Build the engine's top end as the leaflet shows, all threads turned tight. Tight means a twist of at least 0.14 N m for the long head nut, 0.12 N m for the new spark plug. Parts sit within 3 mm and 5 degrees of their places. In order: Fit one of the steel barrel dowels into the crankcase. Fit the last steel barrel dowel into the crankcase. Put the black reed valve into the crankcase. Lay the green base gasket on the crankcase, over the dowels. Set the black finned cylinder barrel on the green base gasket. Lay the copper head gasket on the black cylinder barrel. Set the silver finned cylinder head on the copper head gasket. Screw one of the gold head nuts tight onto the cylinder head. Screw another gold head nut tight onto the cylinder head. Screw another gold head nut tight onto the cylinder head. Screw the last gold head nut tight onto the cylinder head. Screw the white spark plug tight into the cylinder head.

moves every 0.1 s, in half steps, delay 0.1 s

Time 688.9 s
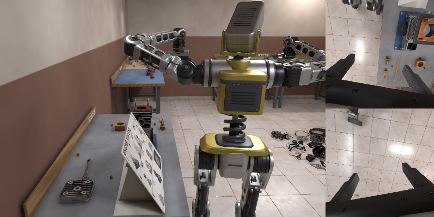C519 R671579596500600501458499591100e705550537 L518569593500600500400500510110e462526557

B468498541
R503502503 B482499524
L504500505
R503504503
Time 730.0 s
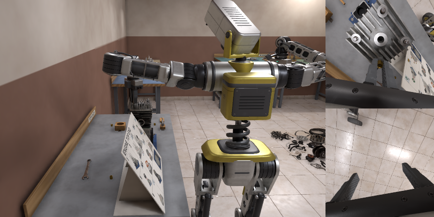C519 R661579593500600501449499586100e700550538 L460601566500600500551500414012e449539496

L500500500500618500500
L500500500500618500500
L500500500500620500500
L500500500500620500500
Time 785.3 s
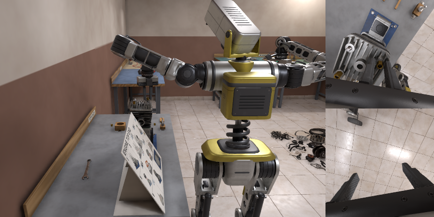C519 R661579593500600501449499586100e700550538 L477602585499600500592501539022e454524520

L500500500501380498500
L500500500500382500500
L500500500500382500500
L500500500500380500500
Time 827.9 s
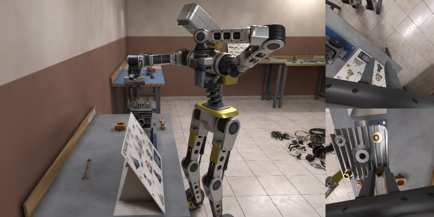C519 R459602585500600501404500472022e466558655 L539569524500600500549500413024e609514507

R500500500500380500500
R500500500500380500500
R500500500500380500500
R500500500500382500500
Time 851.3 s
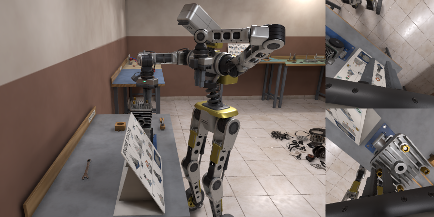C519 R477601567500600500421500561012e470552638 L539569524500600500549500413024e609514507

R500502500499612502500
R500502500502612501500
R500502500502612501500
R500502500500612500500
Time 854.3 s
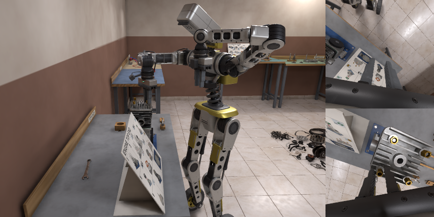C519 R478601567500600501433499574022e470553638 L539569524500600500549500413024e609514507

R500500500498380499500
R500500500500382500500
R500500500500382500500
R500500500501380498500
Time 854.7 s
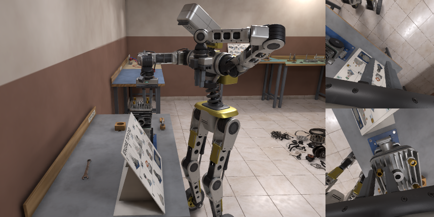C519 R478601567500600500400500496022e470552638 L539569524500600500549500413024e609514507

R500500500501380498500
R500500500500380500500
R500500500500380500500
R499500502500380500500
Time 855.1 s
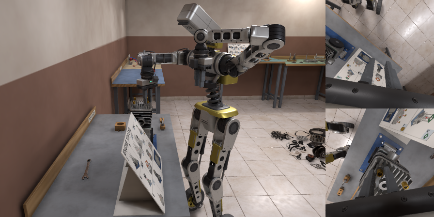C519 R478601567500600501439500421022e470552638 L539569524500600500549500413024e609514507

R500500500501382498500
R500500500501382498500
R500500500500380500500
R500500500498380499500
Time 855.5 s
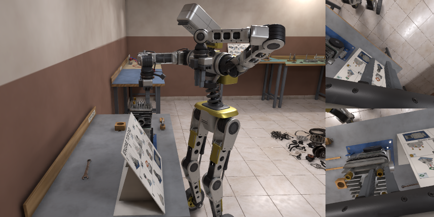C519 R478601567500600501521501402022e470552638 L539569524500600500549500413024e609514507

R500500500500388500500
R500500500500430500500
R500500500500474500478
hold
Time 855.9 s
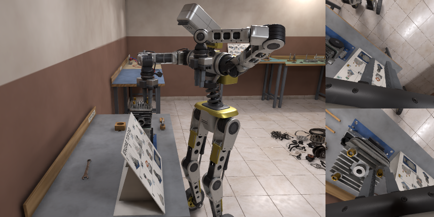C519 R478601567500600500581500442022e470552639 L539569524500600500549500413024e609514507

hold
hold
R500500500500508500500
R500500500500548500500
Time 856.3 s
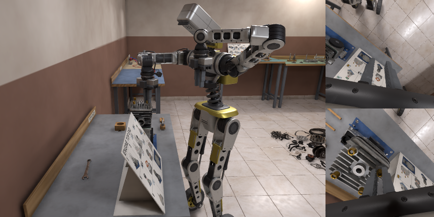C519 R478601567500600500582500442012e470552639 L539569524500600500549500413024e609514507

R500500500500592500500
R500500500500614500500
R500500500500618500500
R500500500500618500500
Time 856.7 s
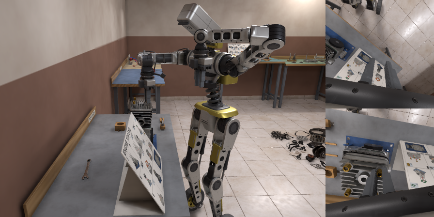C519 R478601567500600500530500405012e470552639 L539569524500600500549500413024e609514507

R499500502500618500500
R499500502500620500500
R499500502500620500500
R499500502500620500500
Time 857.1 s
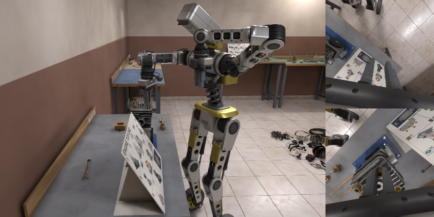C519 R478601567500600500446500416012e470553638 L539569524500600500549500413024e609514507

R499500502502620501500
R499500502502618501500
R499500502500618500500
R499500502500620500500
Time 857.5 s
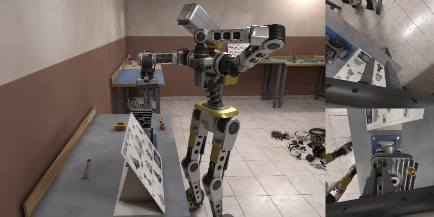C519 R478601567500600500401500486012e470553638 L539569524500600500549500413024e609514507

R499500502502620501500
R501500503502620501500
R501500503502618501500
R501500503502618501500
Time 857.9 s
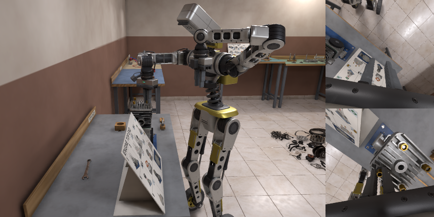C519 R477602567500600500426500568012e470553638 L539569524500600500549500413024e609514507

R502500501502620501500
R502500501502620501500
R502500501500618500500
R502500501500618500500
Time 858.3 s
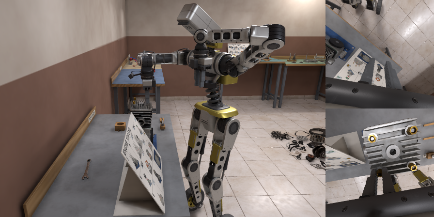C519 R477602567500600500504500600012e470553638 L539569524500600500549500413024e609514507

R502500501502620501500
R502500501502620501500
R500500500500610500500
R500500500500570500500
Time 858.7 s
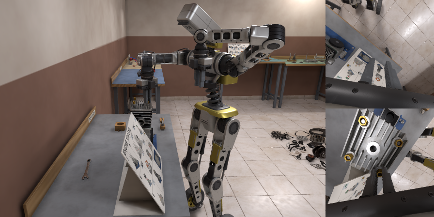C519 R477602567500600500579500562012e470553638 L539569524500600500549500413024e609514507

R500500500500528500500
hold
hold
R500500500500498500510
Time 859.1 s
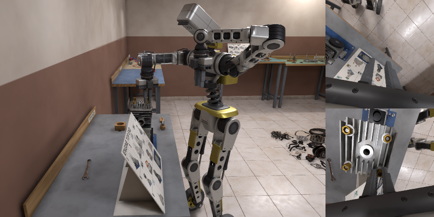C519 R477602567500600500590500543012e470553638 L539569524500600500549500413024e609514507

hold
R500500500500500500500
hold
R500500500500492500500
R500500500500452500500
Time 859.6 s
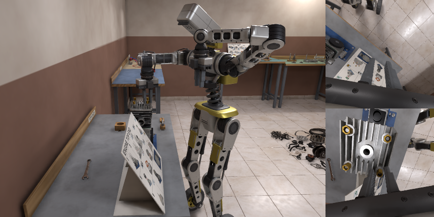C519 R477602567500600500590500544022e470553638 L539569524500600500549500413024e609514507

R500500500500408500500
R500500500500386500500
R500500500500382500500
R500500500500380500500
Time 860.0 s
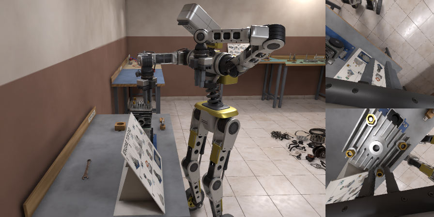C519 R477602567500600500553500585022e470553638 L539569524500600500549500413024e609514507

R500500500500380500500
R500500500500380500500
R500500500500380500500
R500500500500380500500
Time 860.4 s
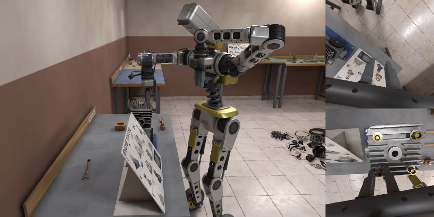C519 R478602567500600500469500595022e470553638 L539569524500600500549500413024e609514507

R500500500501382498500
R500500500501382498500
R500500500500380500500
R500500500500380500500
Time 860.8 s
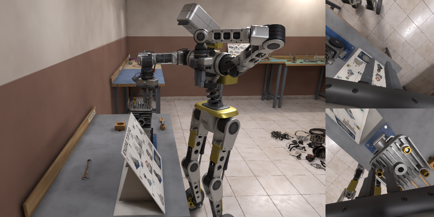C519 R477602567500600501408500538022e470553638 L539569524500600500549500413024e609514507

R500500500500380500500
R500500500501380498500
R500500500501382498500
R500500500498382499500
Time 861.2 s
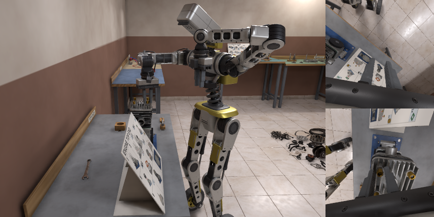C519 R478602567500600501412500453022e470553638 L539569524500600500549500413024e609514507

R500500500498380499500
R500500500500380500500
R500500500500380500500
R500500500500380500500
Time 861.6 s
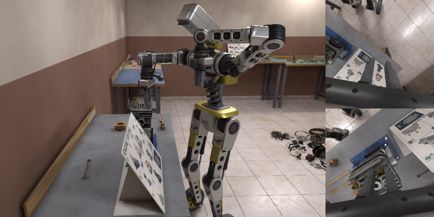C519 R478602567500600500479500402022e470553639 L539569524500600500549500413024e609514507

R500500500501382498500
R500500500501382498500
R500500500500388500500
R500500500500428500500
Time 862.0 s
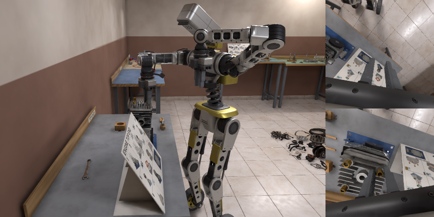C519 R478602567500600500561500421022e470553638 L539569524500600500549500413024e609514507

R500500500500474500478
R500500500500496500500
hold
hold
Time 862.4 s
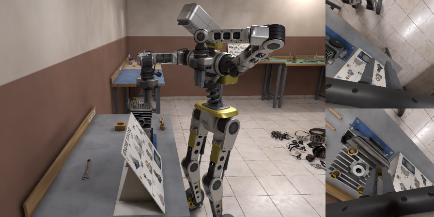C519 R478602567500600500583500444012e470553638 L539569524500600500549500413024e609514507

R500500500500508500500
R500500500500548500500
R500500500500594500500
R500500500500616500500
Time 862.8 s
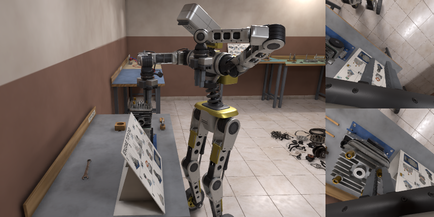C519 R478602567500600500568500426012e470553638 L539569524500600500549500413024e609514507

R500500500500618500500
R500500500502618501500
R500500500502620501500
R499500502501620503500
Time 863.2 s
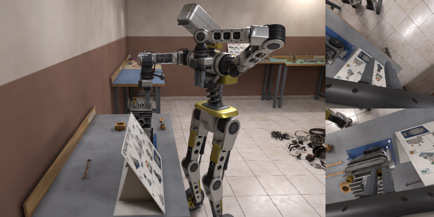C519 R478602567500600500488500401012e470553638 L539569524500600500549500413024e609514507

R499500502499620502500
R499500502500620500500
R499500502502620501500
R499500502502618501500
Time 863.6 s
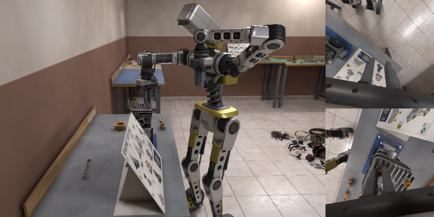C519 R478602567500600500416500446012e470553639 L539569524500600500549500413024e609514507

R499500502502618501500
R499500502500620500500
R499500502500620500500
R499500502502620501500
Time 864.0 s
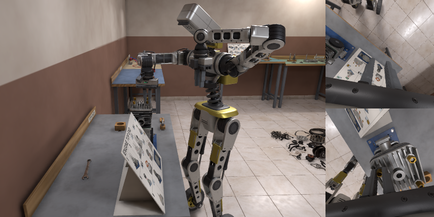C519 R477602567500600500404500530012e470553639 L539569524500600500549500413024e609514507

R501500503502620501500
R502500501502620501500
R502500501502618501500
R502500501500618500500
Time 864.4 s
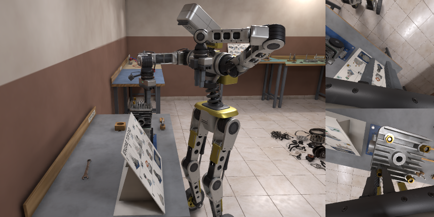C519 R477602567500600500461500592012e470553638 L539569524500600500549500413024e609514507

R502500501500620500500
R502500501502620501500
R500500500502620501500
R500500500500620500500
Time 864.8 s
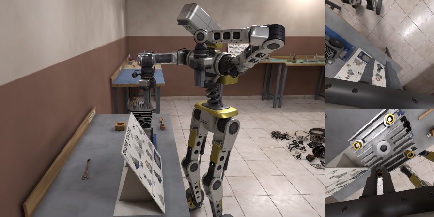C519 R477602567500600500546500589012e470553638 L539569524500600500549500413024e609514507

R500500500500612500500
R500500500500570500500
R500500500500526500500
hold
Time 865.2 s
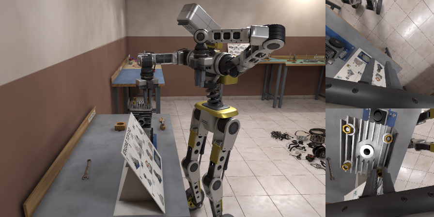C519 R477602567500600500590500544012e470553638 L539569524500600500549500413024e609514507

hold
R500500500500500500510
hold
hold
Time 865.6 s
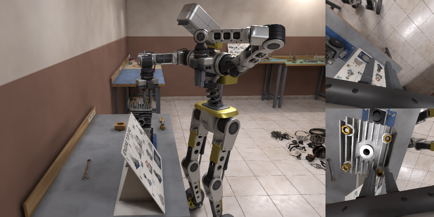C519 R477602567500600500590500543022e470553638 L539569524500600500549500413024e609514507

hold
R500500500500492500500
R500500500500452500500
R500500500500408500500
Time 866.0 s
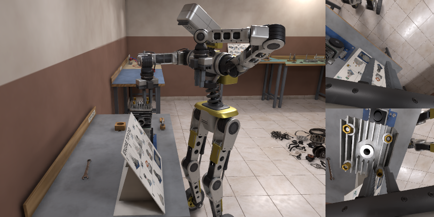C519 R477602567500600500587500549022e470553638 L539569524500600500549500413024e609514507

R500500500500386500500
R500500500500380500500
R500500500500380500500
R500500500500380500500
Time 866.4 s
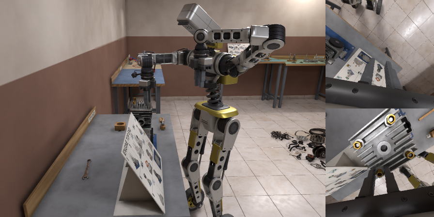C519 R477602567500600500523500597022e470553638 L539569524500600500549500413024e609514507

R500500500500380500500
R500500500500380500500
R500500500500382500500
R500500500501382498500
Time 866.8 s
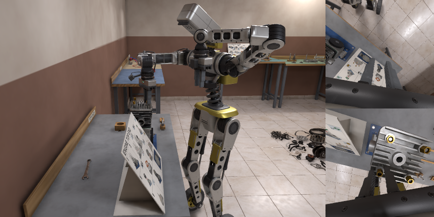C519 R478602567500600500440500580022e470553638 L539569524500600500549500413024e609514507

R500500500501380498500
R500500500500380500500
R500500500498380499500
R500500500500382500500
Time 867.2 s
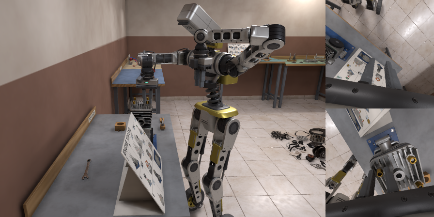C519 R478602567500600500400500506022e470553638 L539569524500600500549500413024e609514507

R500500500500382500500
R500500500500380500500
R500500500501380498500
R500500500501380498500
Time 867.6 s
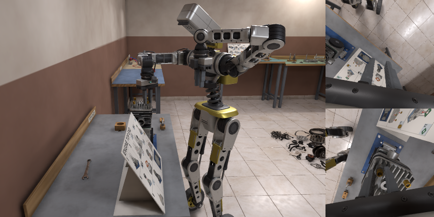C519 R477602567500600500431500427022e470553638 L539569524500600500549500413024e609514507

R500500500500380500500
R500500500500382500500
R500500500500382500500
R500500500501380498500
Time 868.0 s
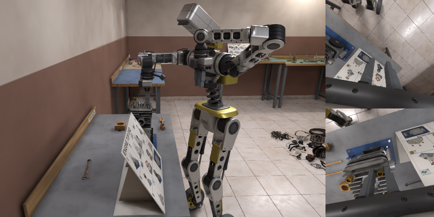C519 R477602567500600500511500401022e470553638 L539569524500600500549500413024e609514507

R500500500501380498500
R500500500500388500500
R500500500500430500500
R500500500500474500478
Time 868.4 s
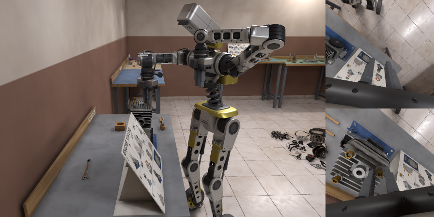C519 R478602567500600500580500440022e470553638 L539569524500600500549500413024e609514507

hold
R500500500500500500500
hold
R500500500500508500500
R500500500500548500500
